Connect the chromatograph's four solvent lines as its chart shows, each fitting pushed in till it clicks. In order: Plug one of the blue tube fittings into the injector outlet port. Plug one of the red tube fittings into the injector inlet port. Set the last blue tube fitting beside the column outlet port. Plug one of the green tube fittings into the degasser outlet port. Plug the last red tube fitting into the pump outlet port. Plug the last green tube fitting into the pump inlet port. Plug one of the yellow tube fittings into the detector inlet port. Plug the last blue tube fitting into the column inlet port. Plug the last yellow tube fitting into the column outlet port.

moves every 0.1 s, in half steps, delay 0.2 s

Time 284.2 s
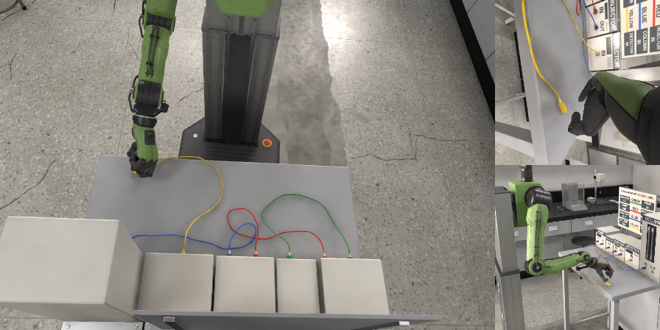C562 R441744373444575464554500416015t517526606i517568608m506543574r490540566e450703482

R503526504501500498500
R505534504
R505534504500498500500
R503530504
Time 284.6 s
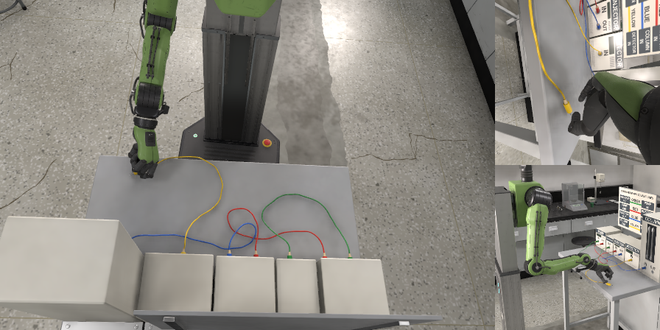C562 R441748374445576465554500416015t517526606i517568608m506543574r490540566e451704482

R502524501
hold
R502504501
hold
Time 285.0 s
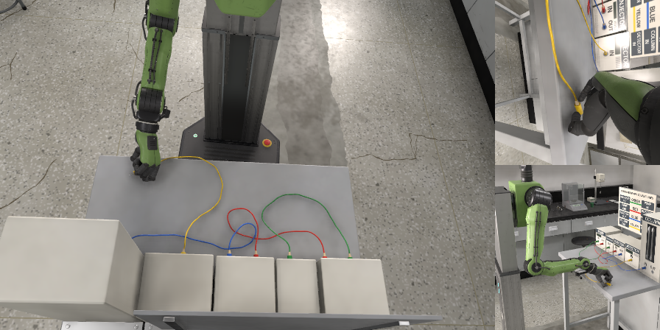C562 R441753374445575464554500416014t517526606i517568607m506543574r490540566e453704482

hold
R500500500t501504500i501496500
R500498500t501505500i501495500
hold
Ri500495500
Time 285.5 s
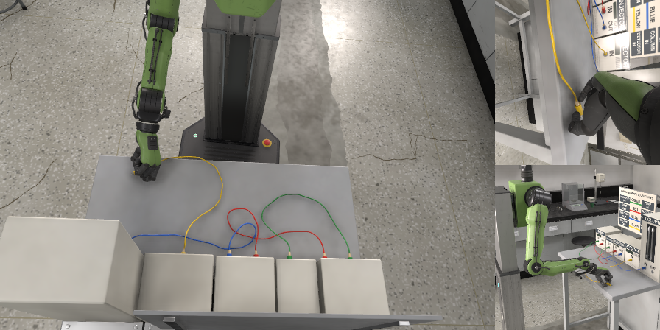C562 R442753374445575464554500416012t517528606i518566608m506543574r490540566e453704483

Rt500501500i500495500
Rt500501500i500495500
Rt500502500i501495500
Rt500503500i501495500
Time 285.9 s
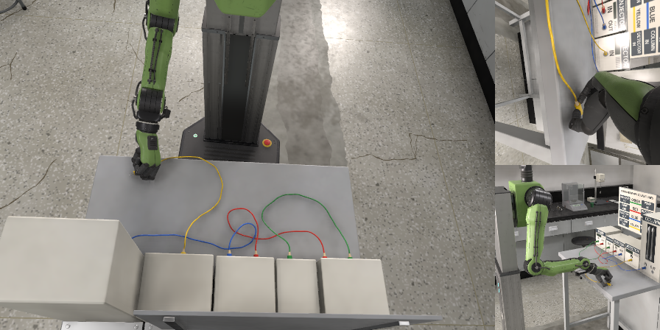C562 R442753374445575464554500416005t518531606i518560608m506543574r490540566e453704483

Rt500504500i501495500
Rt500504498i500496498
Rt502514492i503487491m500500497r500500498
Rt503522485i504480484r500500497
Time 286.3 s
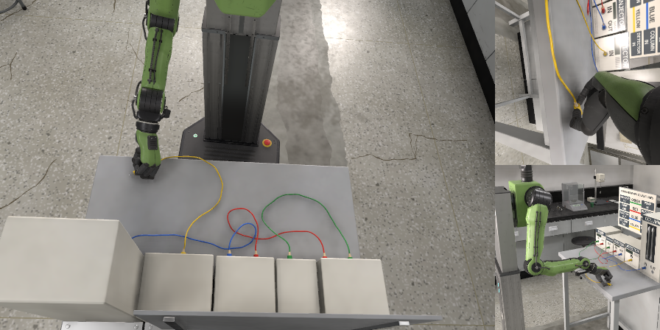C562 R442752374445575464554500416002t517533607i519557609m506543574r490540566e453704483

Rt503520488i504482487m500500497
Rt502515491i503486491m500500497r500500497
R500498500t501514492i502487492m500500497r500500497
R500488500t502516490i503485490m500500497
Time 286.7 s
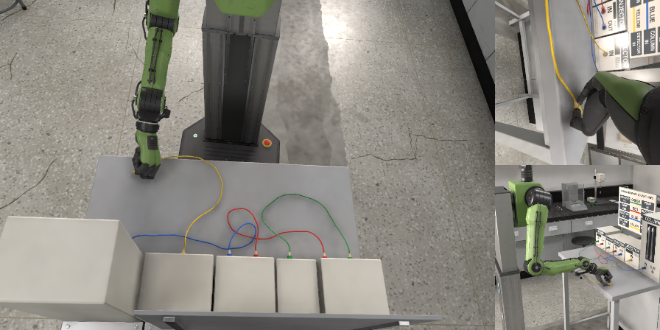C562 R442752374445575464554500416001t518534607i519557608m506543570r490540563e453704483

R500476500m500500497r500501497
R500472496504496506500t501511494i500489493m500500497
R497470488507492514500m500500497r500501497
R496466471509486522500t501511493m500500497r500501497
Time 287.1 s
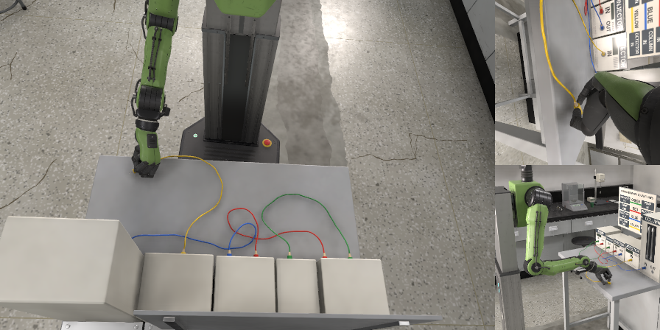C562 R441749374444575465555502417001t518534607i518557608m506543566r490541559e452704483

R491462458510484525500i502490493m500501498
R487458447511482528500
R485460442513480528500
R485462439515480529500
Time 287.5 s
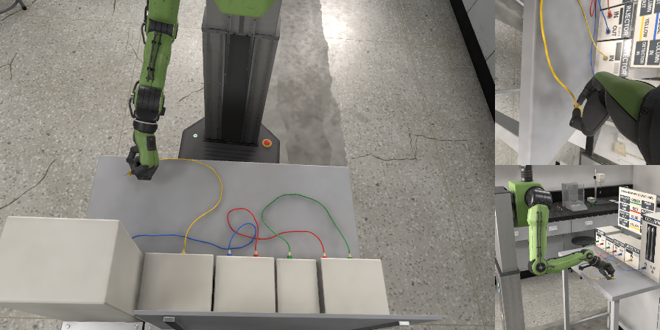C562 R440742368437568463561515422002t518534607i518557608m506544564r490542556e453705477

R484464437515480529500m500501499r500501500
R482468436514480527500
R481474438514480527500t500512493i502488493
R480480440517478526500i502489493
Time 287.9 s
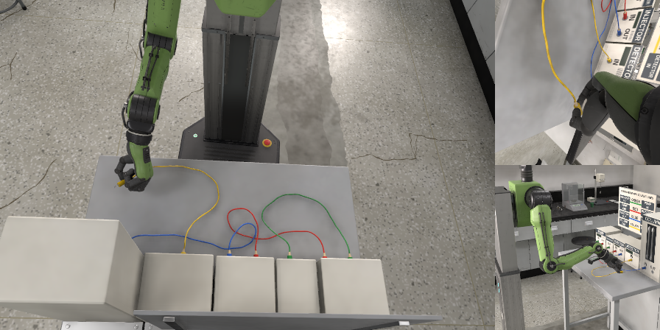C562 R436734355429558460567536435002t519534606i518557608m506545563r490543556e453706461

R480488440517478526500i501488493
R480494440517478524500t503513493i499486491
R481498442517476524500t503510494i503489493
R482502445518476522500t502513492i503487491
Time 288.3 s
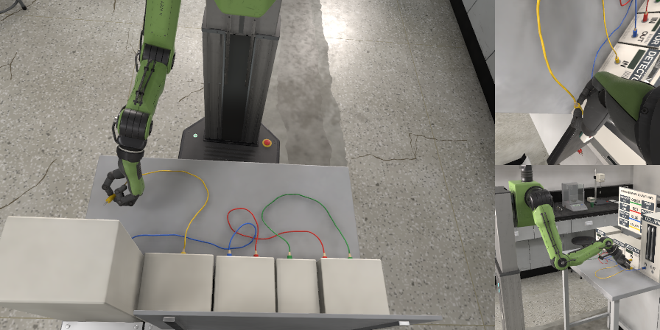C562 R432730342426549454567555451002t517534606i518558608m506545563r490543556e453705445

R482508445517476521500t501516490i502485490
R484514446517476519500t502518489i502483488
R487522449518474518500t502520487i503481486
R491528454518474518500t503523484i504479484
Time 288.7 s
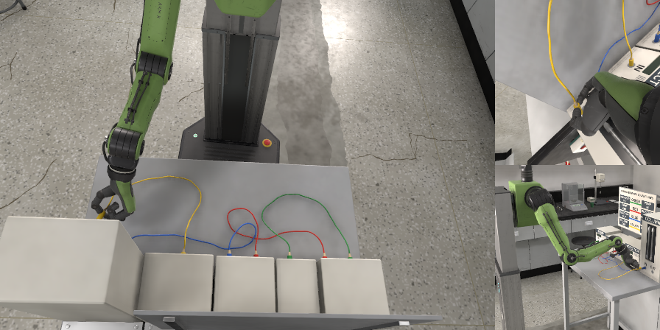C562 R428731329427544447564571470002t518534606i519557608m506545563r490543556e453700432

R498532457517474515500t503524483i506478483
R504530464516476512500t503526482i505476483
R507528470514478509500
R509524480510482507500
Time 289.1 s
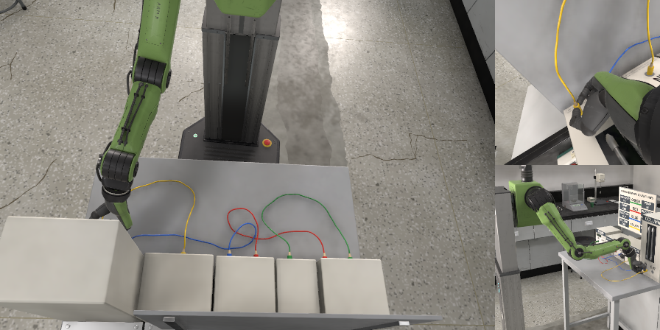C562 R426737320433543440559581492002t519534607i518557608m506545563r490543556e454695420

R509518486507488503500t502523484i505479485r500501499
R506510492505492503500t501519487i504483488m500501498r500501498
R503506495t500515490i503487491
Rt500514491i503488492m500500499
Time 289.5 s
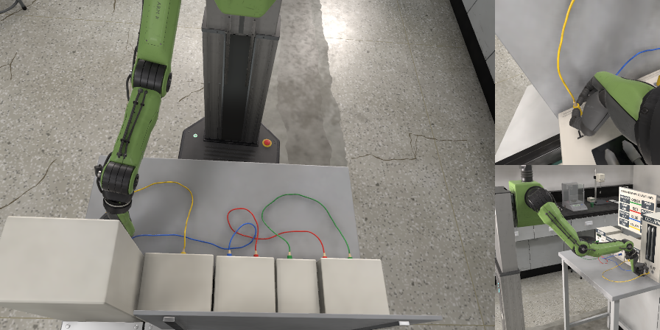C562 R428741315438544435555583504002t519534608i518556608m506545562r490544555e455691414

R501500498m500499501r500500501
hold
hold
hold
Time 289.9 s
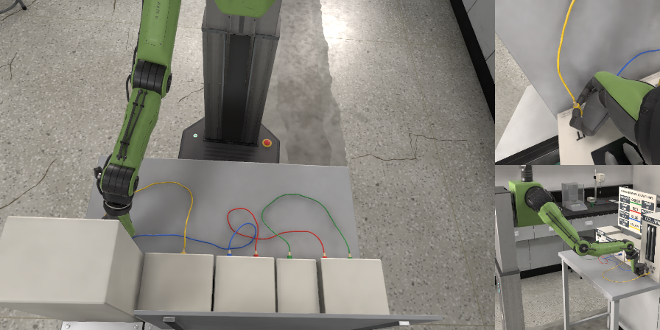C562 R428742315439544435555584505002t518534607i518557608m506545561r490544555e456690413

R500498496504502497500
R500496491509504495500
R501494489509506495500
R500496491506504496500
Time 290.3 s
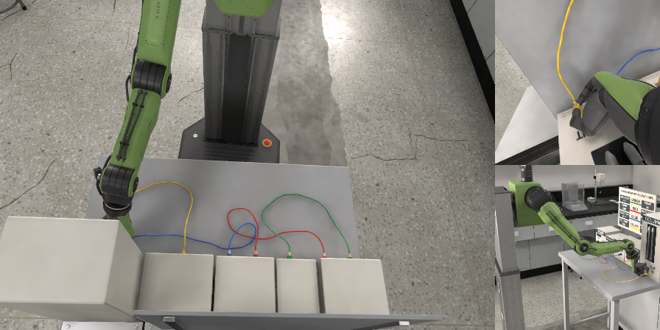C562 R428742314438546436555583506002t518534607i518557608m506545562r490544555e456689412

R501500489504502497500
R501504489
R502502487
R501502489498502499500
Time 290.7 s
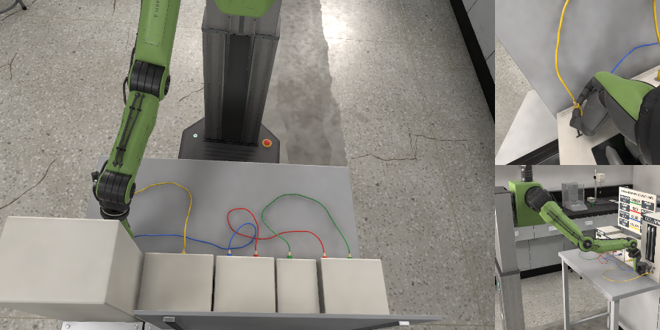C562 R428742312438550440557581508002t518534607i518557608m506545562r490544555e456685407

Rt500515491i503487492m500500501r500499500
Rt500518489i503484490
Rt501520487i504482488
Rt501522485i505480486
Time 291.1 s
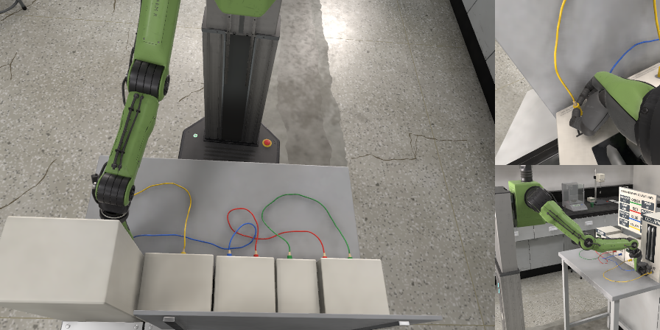C562 R428742311437550440558581507002t519534607i518557608m506545562r490543555e456683405

Rt501524483i504478484
Rt502526481i506476482
hold
hold
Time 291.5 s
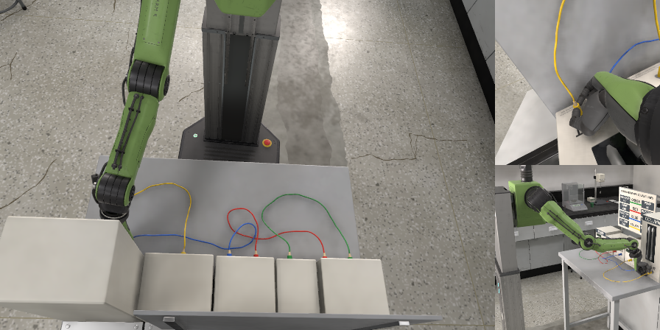C562 R428742311437550440558581507002t519534607i519556608m506545563r490543555e456683405

R500498491
R500498487498500499500
R501496483
R501496485t502527480i506475480
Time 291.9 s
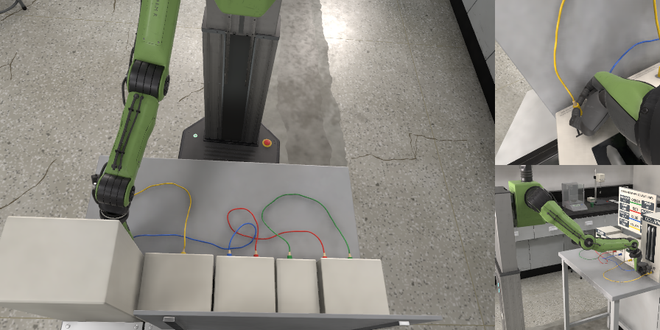C562 R428742311438550440558581507002t519534607i518557608m506545563r490543555e456683404

R501496485498500499500
hold
hold
R501498494i506475481
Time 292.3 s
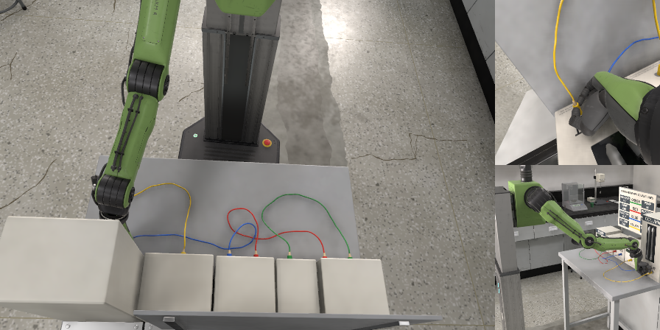C562 R428742310437550440559581506001t520534607i519557608m506545563r490543555e456682403

R500500500500500500500t500521486i504481486m500499502r500499503
R500500500t498509495i501494495m500499506r500499505
R500500500t498499499i500504499m500499510r500496507
R501500503t497498500i499505499m500500509r500498507
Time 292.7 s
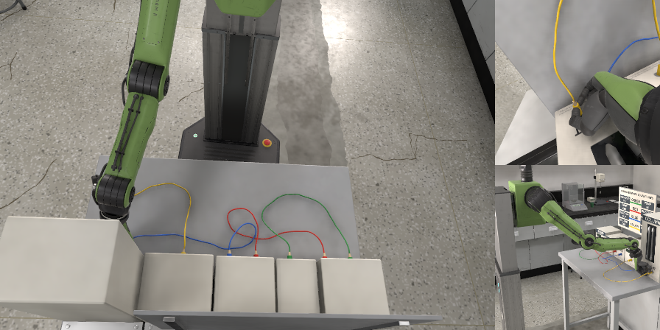C562 R428742310437550440559581506001t520534607i519556609m506544564r490542557e456682404

R499502506497502501500t497498500i499505500m500500507r500499506
R498502513496504500500m500500504
R497502521496504500500t500500499m500500503
R495502520496504500500t501500500i500499500m500500501
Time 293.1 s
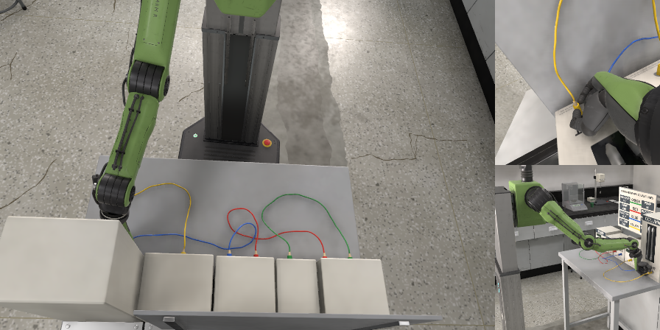C562 R428742311437549440559581505005t517532607i518562608m506544574r490540565e456683405

R495500515496502500500m500500499
hold
hold
Rm500500499
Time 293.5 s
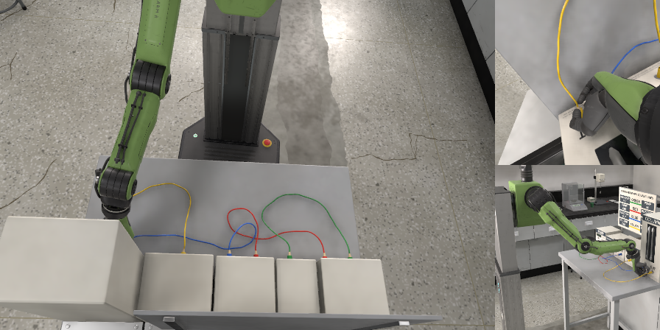C562 R428742314436548440559581501005t517532607i518562608m506543575r490540566e456688410

hold
R500500500t500504500i501496500
Rt500505500i501495500
hold
Ri500495500
Ri500495500
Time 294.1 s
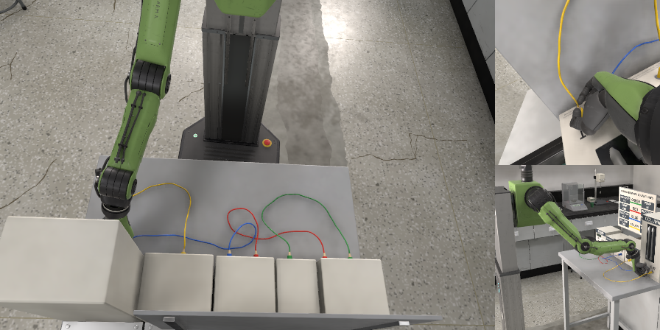C562 R427742314435548440559581501001t518535607i519558608m506543574r490540566e455688410

Rt500501500i500495500
Rt500500499i500498499
Rt500505497i501495497m500500498r500500498
Rt501508495i502492495m500500497r500500497
